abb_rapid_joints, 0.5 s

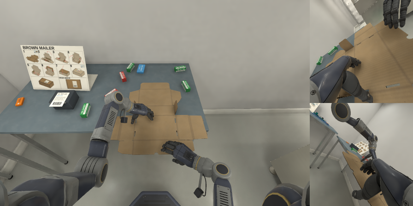R joints 25 -25 -5 99 75 -72 -102, 333 -70 22, 33 48 -81, 46 67 58, 67, tips 15 5 125, 21 88 126, 4 87 126, -12 88 122, -27 90 109. L joints 2 32 -8 63 39 -81 -72, 534 75 22, 0 0 -100, -25 97 -1, 96, tips 15 13 123, 21 -106 124, 4 -106 125, -13 -107 122, -28 -104 102. Torso joints 633. Base. Head 0 50. Camera 109 0 690, 64 0 -77, 0 -100 0
T_ROB_R: MoveAbsJ [25.1,-24.9,-4.6,98.5,74.6,-72.1,-102.0], vmax, fine, tool0;
T_ROB_R: g_MoveTo 66.9;
T_ROB_R: Set_thumb [15.2,5.5,124.7];
T_ROB_R: Set_index [20.9,87.5,125.7];
T_ROB_R: Set_middle [4.1,87.3,125.5];
T_ROB_R: Set_ring [-12.4,87.9,121.8];
T_ROB_R: Set_little [-27.3,89.9,108.9];
T_ROB_L: MoveAbsJ [2.0,31.7,-8.1,62.7,39.4,-81.4,-71.7], vmax, fine, tool0;
T_ROB_L: g_MoveTo 96.0;
T_ROB_L: Set_thumb [14.5,12.5,122.7];
T_ROB_L: Set_index [20.8,-105.8,124.1];
T_ROB_L: Set_middle [3.9,-106.1,125.1];
T_ROB_L: Set_ring [-12.5,-106.7,121.9];
T_ROB_L: Set_little [-27.8,-104.2,102.2];
Set_torso [633.1];
Set_base [0.0,0.0,0.0];
Set_head [0.1,50.0];

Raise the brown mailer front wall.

T_ROB_R: MoveAbsJ [24.0,-18.0,-11.1,94.0,73.4,-64.3,-97.0], vmax, fine, tool0;
T_ROB_R: g_MoveTo 65.3;
T_ROB_R: Set_thumb [15.4,8.8,124.7];
T_ROB_R: Set_index [20.9,87.7,125.7];
T_ROB_R: Set_middle [4.1,86.4,125.6];
T_ROB_R: Set_ring [-12.4,84.4,121.8];
T_ROB_R: Set_little [-27.3,86.4,108.9];
T_ROB_L: MoveAbsJ [1.9,31.5,-8.0,59.4,39.7,-78.7,-73.8], vmax, fine, tool0;
T_ROB_L: Set_thumb [14.9,13.0,122.6];
T_ROB_L: Set_index [20.7,-105.8,123.6];
T_ROB_L: Set_middle [3.9,-107.0,125.5];
T_ROB_L: Set_ring [-12.5,-106.2,122.0];
T_ROB_L: Set_little [-27.7,-104.0,102.9];
Set_base [0.0,-0.1,0.0];
